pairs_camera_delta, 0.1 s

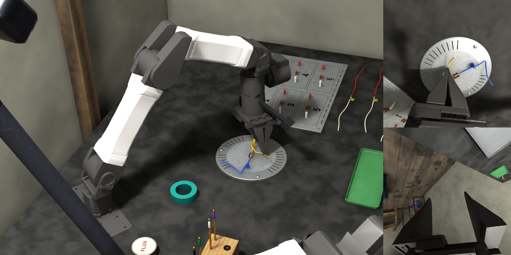R 305 299 1067, 61 31 73, -43 -64 63, 75. L 176 55 1564, 9 85 51, -91 27 -30, 0. Camera 1017, -5 -80 -60

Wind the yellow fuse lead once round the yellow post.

R: position x=+0 y=+0 z=+0 | L: position x=+8 y=-3 z=+8 rotation rx=+0.0 ry=-12.0 rz=-7.5
